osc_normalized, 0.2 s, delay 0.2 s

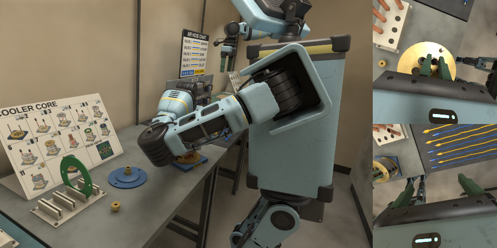R 339 -369 405, 0 0 -100, 0 -100 0, 110. L 354 -22 162, 4 -50 -87, -100 -9 0, 18. Base. Camera -27 836 493, 41 -85 -32, -89 -46 9

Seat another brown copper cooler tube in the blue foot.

[0.000, 0.000, 0.000, 0.000, 0.000, 0.000, -1.00, 0.000, 0.000, 0.000, 0.000, 0.000, 0.000, 0.46, 0.000, 0.000, 0.000]
